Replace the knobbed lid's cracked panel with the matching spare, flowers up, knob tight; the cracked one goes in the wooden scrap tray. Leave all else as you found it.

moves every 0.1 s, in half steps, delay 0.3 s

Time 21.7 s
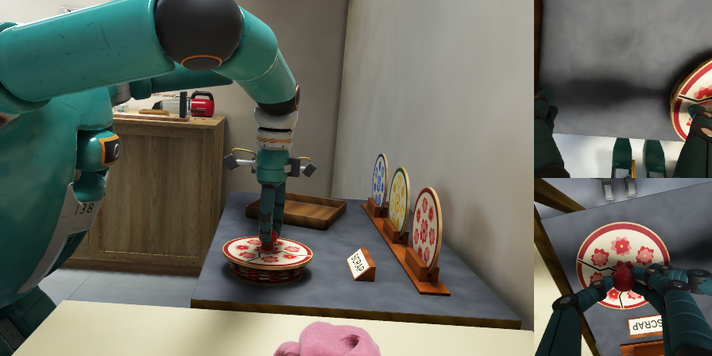C512 R507562463500600500505500600021t500480644i512518646m488518646e484484395 L508568500500600506496506400126t500594633i512406634m488406634e489491567

R500500502502392500500
R500500500500392500500e502510500
R500498500500392498500
R500498500500392498500e500504496 Lt500499501
R500500500500392500500
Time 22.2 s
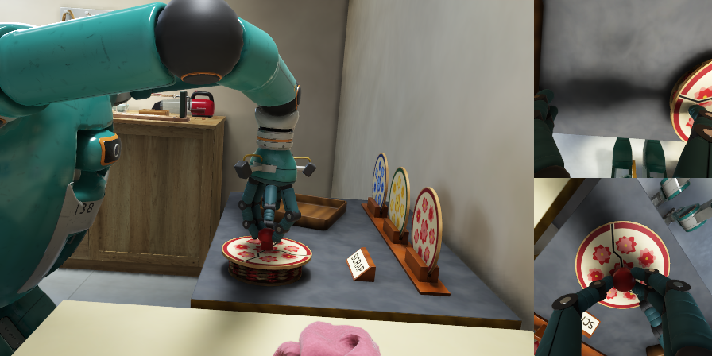C512 R508562463500600500417499556021t500480644i512518646m488518646e484488394 L508568500500600506496506400126t500594632i512406634m488406634e489491567

R500500502500392500500
R500498502502392498500e500506496
R500498500502396498500t500524489i500481492m500480492
R500498500500414500500t500508497i500493498m500493498
R500500500500438500500t500499500i500501500m500501500
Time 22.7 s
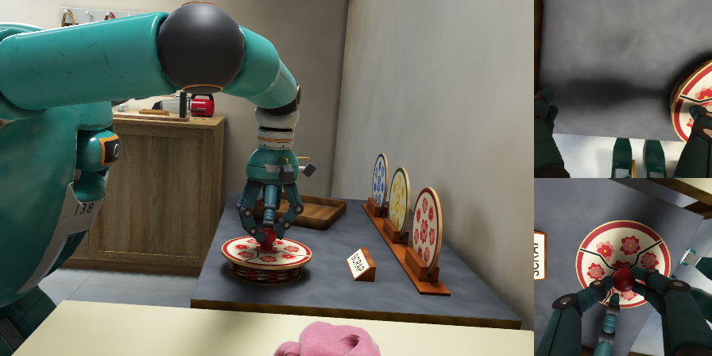C512 R508562463500600500409500458021t500480644i512518646m488518646e485491394 L508568500500600506496506400126t500595632i512406634m488406634e489491567

R500500502502468500500t500498500i500502500m500502500
R500500500500498500500t500497500i500503500m500503500
R502502500500532500500t500497500i500504500m500504500e500492504
R502502500500562500500t500489500i500511500m500512500
R502500500500586500500t500491500m500510500
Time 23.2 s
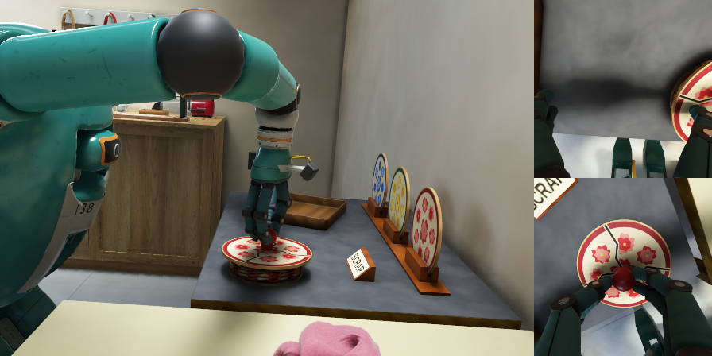C512 R508562463500600500447500415026t500478645i512521646m488520647e485493394 L508568500500600506496506400126t500595632i512406634m488406634e489491567

R500500500500602500500e498488502
R500500498500608502500
R500500498500608502500t500499501 Lt500498502
R500502498498610502500e500490506
R500500500498610502500
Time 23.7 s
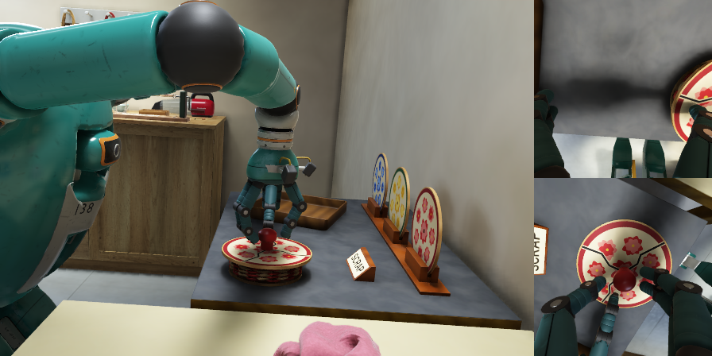C512 R508562463501600500404501471047t500468645i512531646m488531647e484491394 L508568500500600506496506400126t500595632i512406634m488406634e489491567

R500500500500610500500e498486504
R500498498500608500500
R500500498500608502500 Lt500498501
R498502498500610502500e498488504
R498500500500610500500
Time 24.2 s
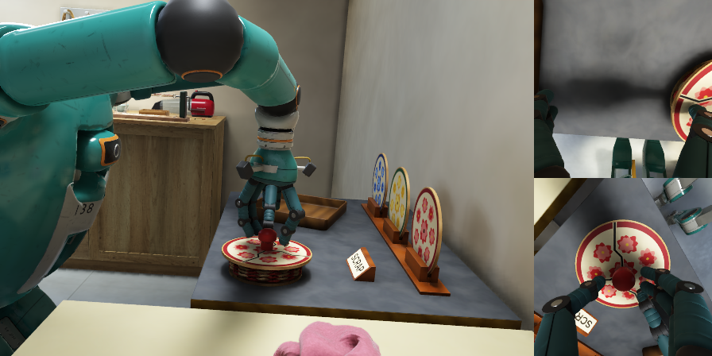C512 R508562463500600500427500568048t500467646i512532646m488532647e484488395 L508568500500600506496506400126t500595633i512406634m488406634e489491567

R500498500500610500500
R500500500500610502500e498486506 Lt500498501
R498500500498610502500
R498500502498610502500
R500502502500608500500e498484506
